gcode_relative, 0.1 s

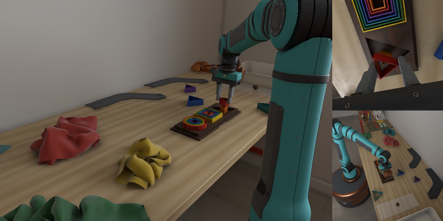R 271 -560 69, 0 0 -100, 94 -33 0, 42. Camera 161 527 462, 29 -87 -39, -94 -33 3

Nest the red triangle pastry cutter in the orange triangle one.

G91 G1 X0.2 Y0.4 Z-5.8 A0.0 B0.0 C0.0 S39.3
